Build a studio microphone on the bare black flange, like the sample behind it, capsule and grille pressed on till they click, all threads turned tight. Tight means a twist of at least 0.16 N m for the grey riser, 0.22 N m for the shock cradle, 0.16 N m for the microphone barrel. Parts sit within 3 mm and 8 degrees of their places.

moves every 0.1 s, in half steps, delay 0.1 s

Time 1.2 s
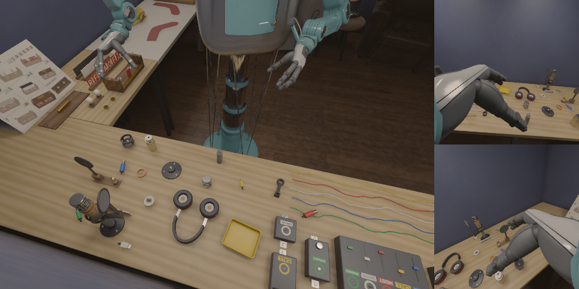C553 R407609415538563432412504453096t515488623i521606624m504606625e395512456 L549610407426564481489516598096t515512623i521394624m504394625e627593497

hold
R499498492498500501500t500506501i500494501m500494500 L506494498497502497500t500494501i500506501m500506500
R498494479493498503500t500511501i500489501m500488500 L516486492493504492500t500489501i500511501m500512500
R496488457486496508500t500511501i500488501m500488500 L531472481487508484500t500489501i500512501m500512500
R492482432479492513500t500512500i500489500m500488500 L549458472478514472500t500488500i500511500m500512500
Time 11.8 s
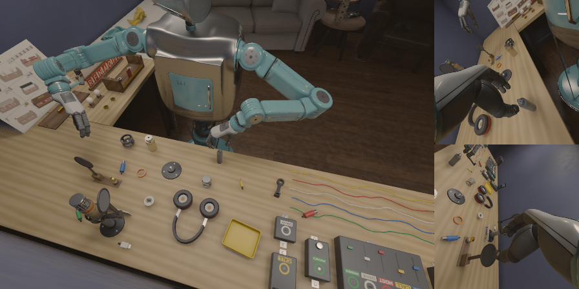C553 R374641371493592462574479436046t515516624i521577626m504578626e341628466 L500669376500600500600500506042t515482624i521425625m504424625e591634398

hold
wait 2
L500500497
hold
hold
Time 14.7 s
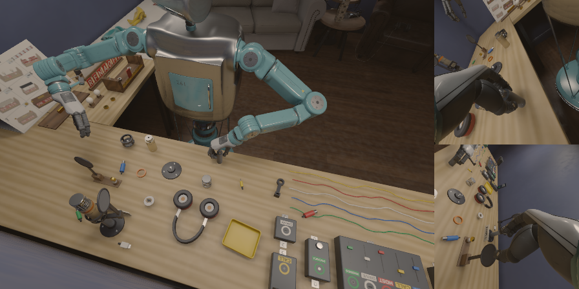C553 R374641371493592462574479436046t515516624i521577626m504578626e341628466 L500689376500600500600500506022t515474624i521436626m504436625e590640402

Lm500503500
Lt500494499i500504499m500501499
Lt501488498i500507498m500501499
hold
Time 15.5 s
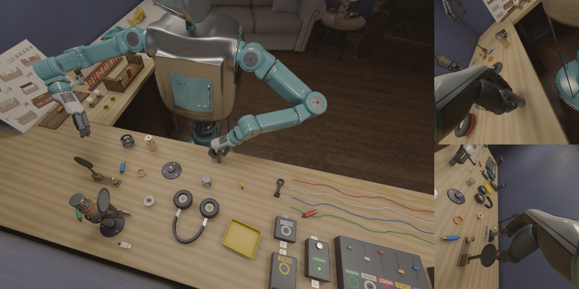C553 R374641371493592462574479436046t515516624i521577626m504578626e341628466 L500688376500600500600500506020t515473625i521437626m504438625e590640402

L500464500t501489497
L500470500i500508498
Lt501488497m500504498
Lt501487497i500509497
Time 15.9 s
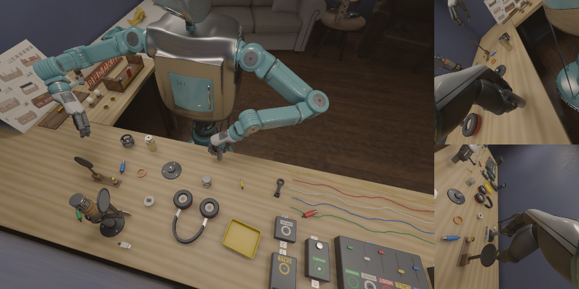C553 R374641371493592462574479436046t515516624i521577626m504578626e341628466 L500682376500600500600500506020t515473624i521437626m504438625e590638401

hold
hold
L492490491500496500500
L482480481500488500500
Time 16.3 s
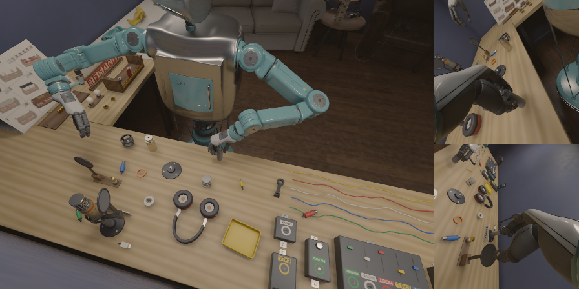C553 R374641371493592462574479436046t515516624i521577626m504578626e341628466 L500682376500600500600500507019t515473624i522438625m504438625e590638401

L466464463500478500500
L451452450499470501500
L433446445499460501500
L419450448500450500500
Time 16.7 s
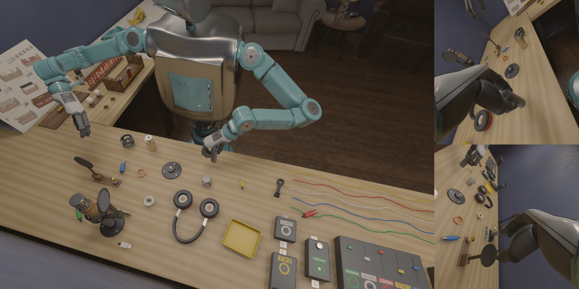C553 R374641371493592462574479436046t515516624i521577626m504578626e341628466 L491673368500600500597500524019t515473624i522438625m504439625e583642394

L407462465500438500500
L400476486499426501500
L401490505499418501500
L408498517499414501500
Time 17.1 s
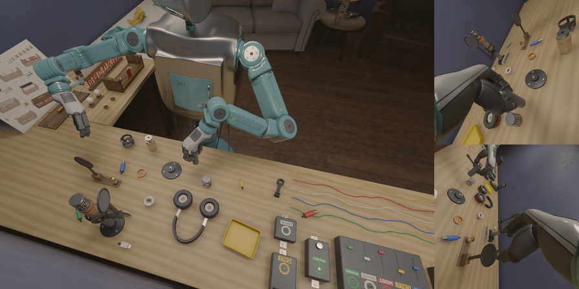C553 R374641371493592462574479436046t515516624i521577626m504578626e341628466 L472667362500600500575500566019t515473624i522438625m504438625e559651381

L422506517499422501500
L435514513499434501500e387500493
L439524509499440501500e418444462
L441536499499442501500e430420451
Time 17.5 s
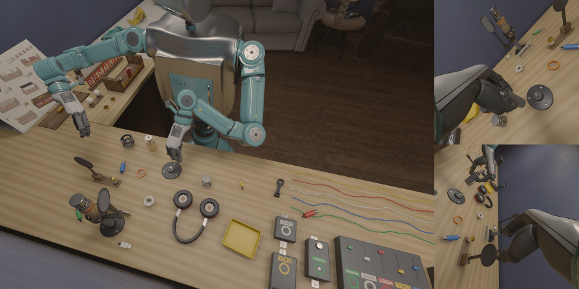C553 R374641371493592462574479436046t515516624i521577626m504578626e341628466 L455669365499600500530501595019t515473624i522438625m504438625e530655377

L448548492499448501500e431436470
L462548492501464501500e451466490
L479538496501480501500e473482498
L492524497500490503500e490490498
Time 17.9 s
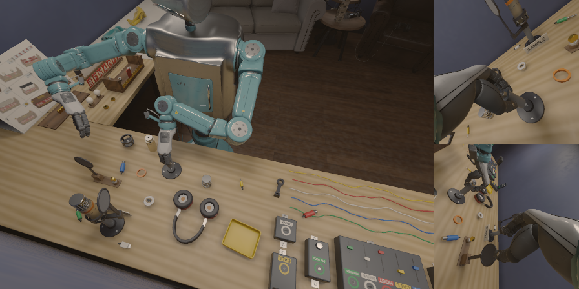C553 R374641371493592462574479436046t515516624i521577626m504578626e341628466 L446678363499600499498501600019t515473624i522438625m504438625e516643370

R500500500 L497514500e499492496
L500506500
hold
hold
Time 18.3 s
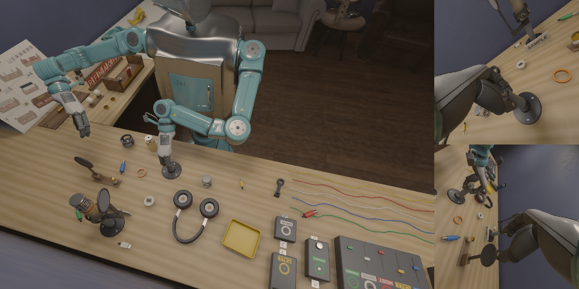C553 R374641371493592462574479436046t515516624i521577626m504578626e341628466 L445681363498600498495502600019t515473624i522438625m504438625e515641370

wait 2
L501500501
L504500504e500490494
Le500488494
hold
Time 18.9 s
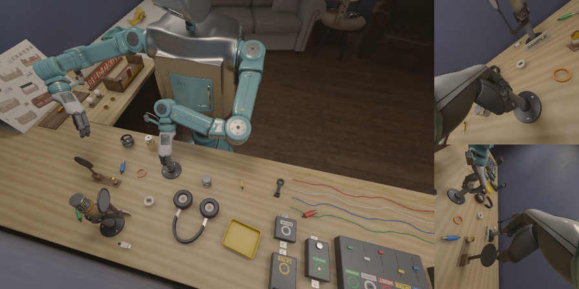C553 R374641371493592462574479436046t515516624i521577626m504578626e341628466 L446681364498600498495502600019t515473624i522438625m504438625e515640369

hold
hold
L500504500
L500508500e499492496
L500512500e499486493
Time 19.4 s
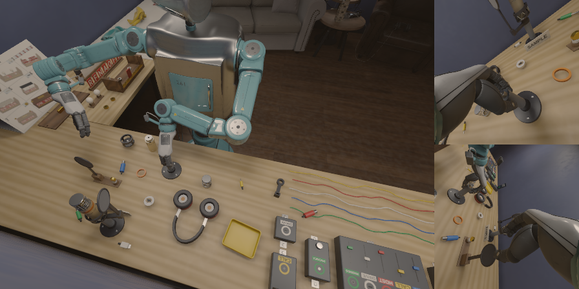C553 R374641371493592462574479436046t515516624i521577626m504578626e341628466 L445681364498600498495502600019t515473624i522438625m504438625e515640369

L500510500e499488496
L500506500e499494499
hold
hold
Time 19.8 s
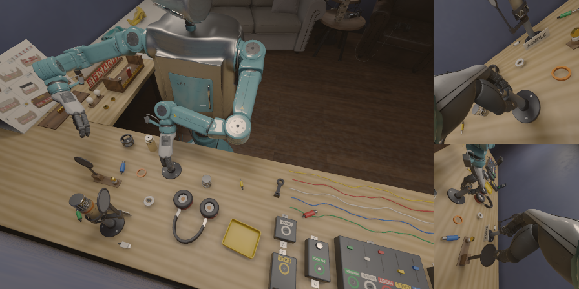C553 R374641370493592462574479436046t515516624i521577626m504578626e341628466 L445683364498600498495502600019t515472624i522437625m504438625e515637368

hold
L501500501500520500500t502481495i499513496m501506498
L501500501500542500500t502477492i498516494m501508497
L500500500500570500500t502477492i498517494
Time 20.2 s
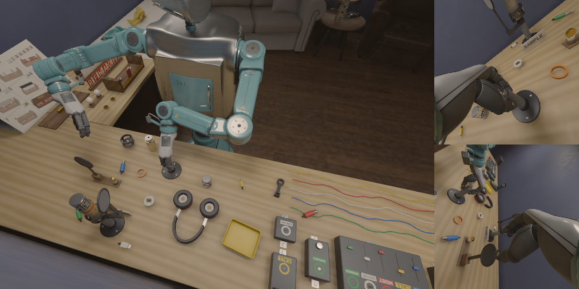C553 R374641371493592462574479436046t515516624i521577626m504578626e341628466 L445683364498600499505502600019t515472624i522437626m504438625e516637368

L500500500501590499500t502477492e581464480
L501500501500600500500
L501502501500602500500e581458488
L503502500500604500500
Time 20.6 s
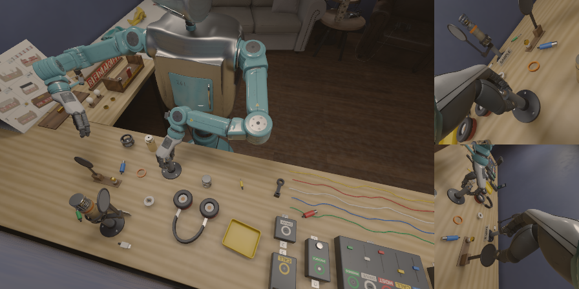C553 R374641371493592462574479436046t515516624i521577626m504578626e341628466 L445683364498600500564501577018t516471624i520437625m504438625e531631364

L503502500503602500500
L503502500503590500500e518442490
L501502499501576501500
L501502499500568500500
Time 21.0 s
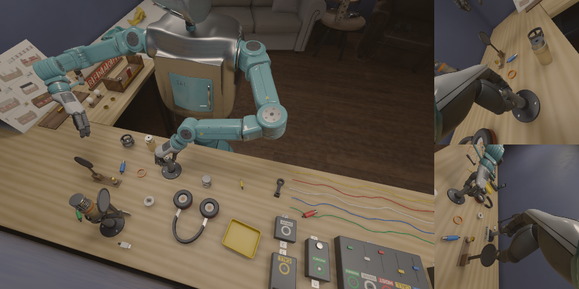C553 R374641371493592462574479436046t515516624i521577626m504578626e341628466 L445683364499600501598501518018t516471624i520437626m504438625e541620362

L501502499500566500500
L500500497500568500500t500478492e480524503
L500500497500570500500e473552507
L500502497501582499500
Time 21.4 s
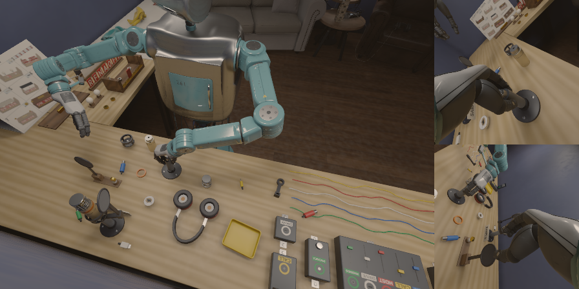C553 R374641371493592462574479436046t515516624i521577626m504578626e341628466 L446683364499600501595501469018t516471624i520437626m504438625e538618362

L500502497501596499500
L500500497500602500500
L499500499500602500500
L499500499500602500500
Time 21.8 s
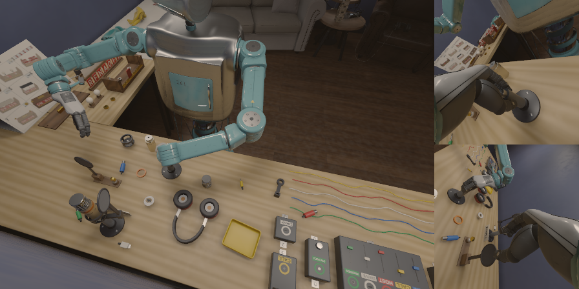C553 R374641371493592462574479436046t515516624i521577626m504578626e341628466 L446683364500600502554502416018t516471624i520437626m504438625e524626363

L499500499500604500500e382484528
L499500499499604499500
L499500499499604499500
L499500499499604499500t499478493
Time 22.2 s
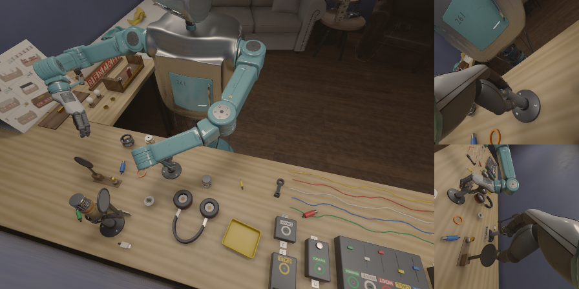C553 R374641371493592462574479436046t515516624i521577626m504578626e341628466 L446684364501600502482502402018t516471624i520437626m504438625e501624369

L497500500499596499500
L497500500499560499500
L497500500499524499500
hold
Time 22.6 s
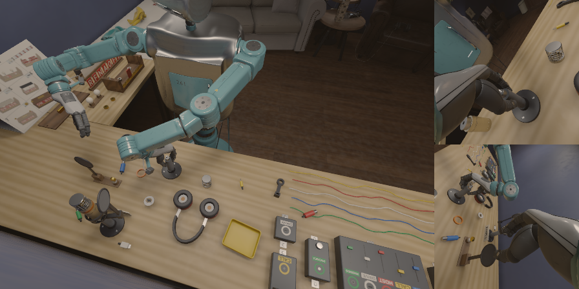C553 R374641371493592462574479436046t515516624i521577626m504578626e341628466 L446684364502600501434502425018t516471624i520437626m504438625e487622376

hold
Lt499483495i500513496m500506498
L497500500499496499500t499494499i500505499m500502499
L497500500500488500500t500501500i500499500m500499500
L499502501500476500500t500501500m500499500e511496489
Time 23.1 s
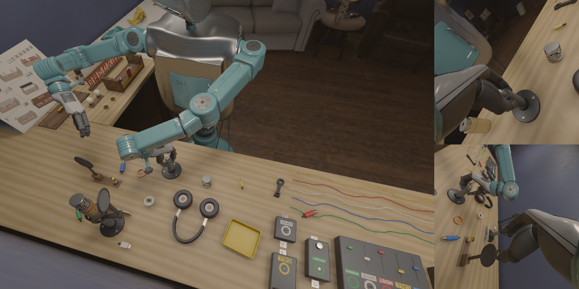C553 R374641371493592462574479436046t515516624i521577626m504578626e341628466 L446683364502600500434502425019t515472624i521436626m504438625e486622377

L499502501500444500500t500502500i499499500m500499500
L500500500499412499500t500502500i499498500m500498500
L501500499500398500500t500505500i500495500m500494500
L501500499499396501500i501494499m500494500e608514456
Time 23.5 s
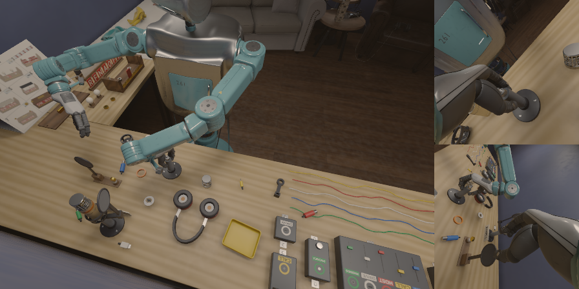C553 R374641371493592462574479436046t515516624i521577626m504578626e341628466 L445684364502600501466501406024t515474624i520433626m504436626e493623372

L501500501501394501500t500502500i501497499
L501498501501394501500e618510472
L501500501500396500500
L501500501499396501500
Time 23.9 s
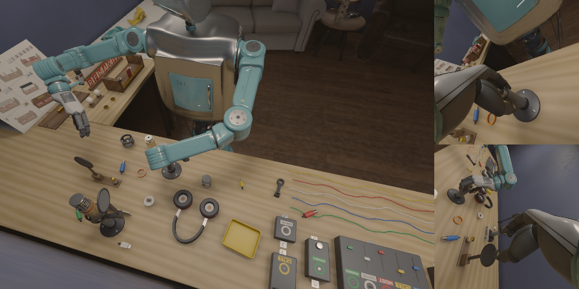C553 R374641371493592462574479436046t515516624i521577626m504578626e341628466 L446684364501600501541500409033t515477624i521429625m504430626e517626364

L499500501500402503500e591488493
L500500500501410501500
L500500500500416500500
L500500503500420500500
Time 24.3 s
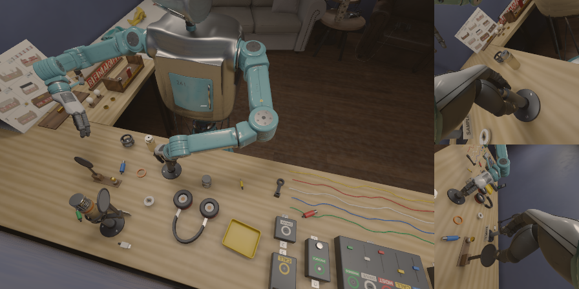C553 R374641371493592462574479436046t515516624i521577626m504578626e341628466 L446684364500600501591500458033t515477624i521429625m504430626e535623362

L500500503501424501500e523494503
L499500501501424501500
L497500500500420500500
L499500499500412500500
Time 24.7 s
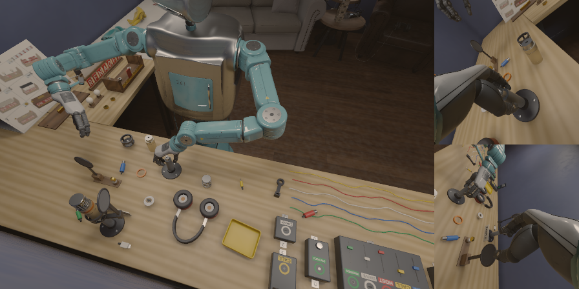C553 R374641371493592462574479436046t515516624i521577626m504578626e341627466 L446684364500600501599500513033t515477624i521429625m504430626e541621363

L497500497499404501500
L497500497497398500500
L497498497499394499500e422538509
L499498499500394500500
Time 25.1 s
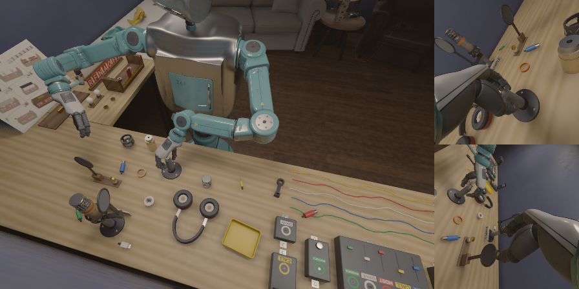C553 R374641371493592462574479436046t515516624i521577626m504578626e341628466 L445684364500600500569500573033t515477624i521429625m504430626e534631364

L500500497499394499500e405532520
L501502499500410497500
L500500500500450497500
hold
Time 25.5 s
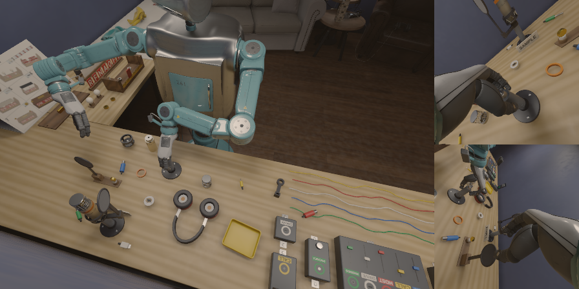C553 R374641371493592462574479436046t515516624i521577626m504578626e341628466 L445683364499600500503500600033t515477624i521429625m504430626e517637368

L500500500499498499500
L500502500
hold
hold
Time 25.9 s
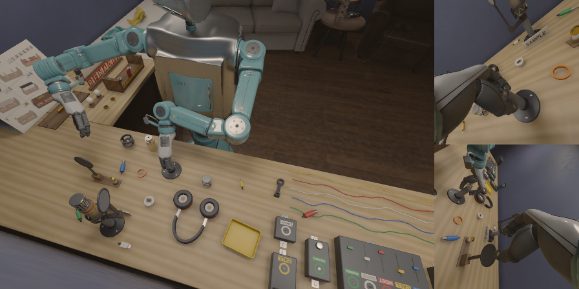C553 R374641371493592462574479436046t515516624i521577626m504578626e341628466 L445684364500600500495500600033t515477624i521429625m504430626e514638369

Lt500497500m500502500
Lt500494500i500504500m500506500
hold
Lt500495500i500504500m500506499
Lt500501500i500504501m500506500
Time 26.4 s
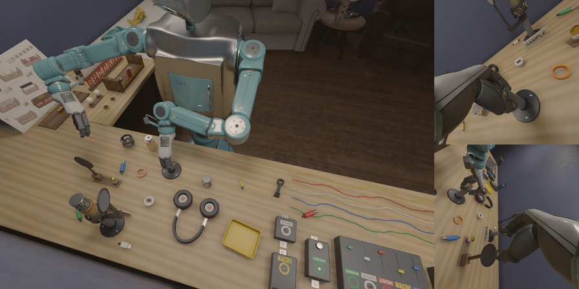C553 R374641371493592462574479436046t515516624i521577626m504578626e341628466 L445684364500600500496500600025t515474625i521432625m504434626e514638369

Lm500505500
Li500505500m500500499
Li500507499m500499499
hold
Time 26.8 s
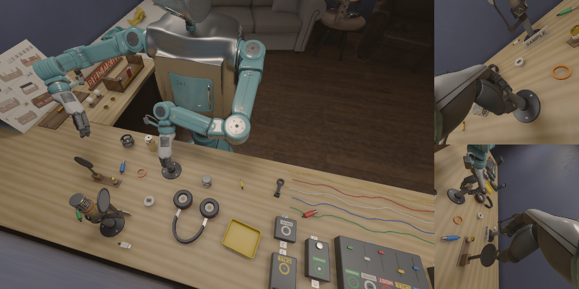C553 R374641371493592462574479436046t515516624i521577626m504578626e341628466 L445684364500600500496500600023t515475625i521436626m504438626e514638369

Lt500490498i500506498m500504499
Lt501481495i500511496m500507498
Lt502474492i499516494m501509497
L501500501500502500500t502476492
L500500500500518500500t502476492m501509497
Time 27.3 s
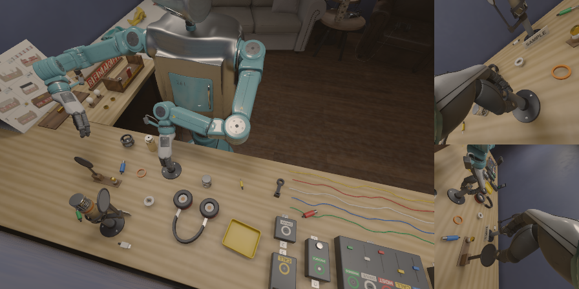C553 R374641371493592462574479436046t515516624i521577626m504578626e341628466 L445684364500600500496500600019t515472624i522438626m504439625e514638369

L500500500500542500500i499516494
L500500500501572501500e564472480
L499500501501596501500
L500500503500610500500
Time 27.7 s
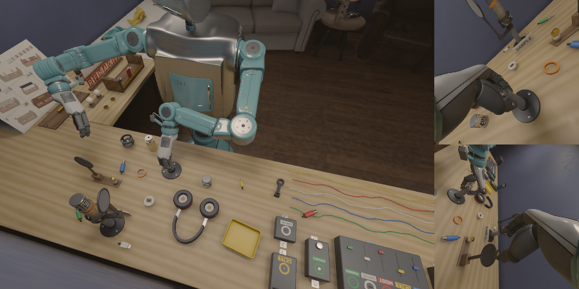C553 R374641371493592462574479436046t515516624i521577626m504578626e341628466 L445684364500600500525500597018t516472624i522438625m504439625e522635366

L500500503500612500500e582456487
L501502501501608499500
L503502503503600500500e537444489
L503500503503592500500
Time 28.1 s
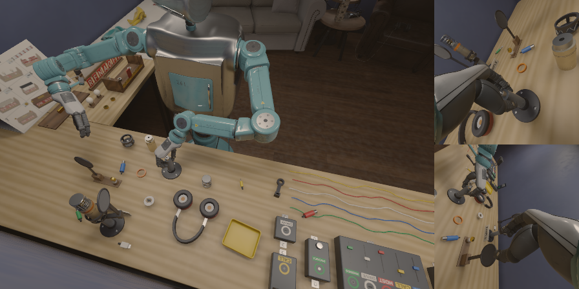C553 R374641371493592462574479436046t515516624i521577626m504578626e341628466 L445684364501600499587499550018t516472624i522438625m504439625e538626363

L503500500501582501500
L501500499501574501500
L501500499500572500500
L501500499501578499500e470538504
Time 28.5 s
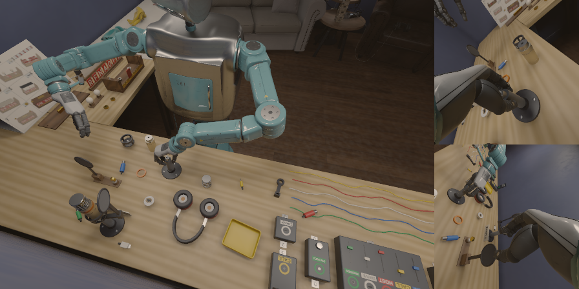C553 R374641371493592462574479436046t515516624i521577626m504578626e341628466 L445684364500600500600500491018t516472624i522438626m504439625e539618362

L501500499501582499500e457554508
L501500499501592499500
L501500499500604500500
L501500499500612500500
